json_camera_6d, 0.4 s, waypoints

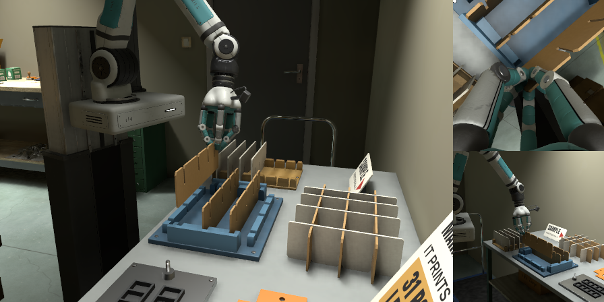R -22 -19 1012, -8 100 -5, -96 -6 29, 13, tips 0 -11 145, 9 -2 149, 9 14 146, -9 14 147, -10 -2 147. Base. Camera 416, 0 -96 -28
{"arm": {"position": [-0.022, -0.019, 1.012], "rotation": [-0.284, -0.067, -0.957, -0.956, -0.063, 0.288], "gripper": 0.013, "thumb": [0.000, -0.011, 0.145], "index": [0.009, -0.002, 0.149], "middle": [0.009, 0.014, 0.146], "ring": [-0.009, 0.014, 0.147], "little": [-0.010, -0.002, 0.147]}, "base": [0.000, 0.000, 0.000]}

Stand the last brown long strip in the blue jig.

{"arm": {"position": [-0.021, -0.002, 1.017], "rotation": [-0.285, -0.067, -0.956, -0.956, -0.055, 0.289], "gripper": 0.000, "thumb": [0.000, -0.008, 0.144], "index": [0.002, 0.002, 0.146], "middle": [0.007, 0.010, 0.144], "ring": [-0.006, 0.009, 0.144], "little": [-0.006, 0.002, 0.144]}, "base": [0.000, 0.000, 0.000]}
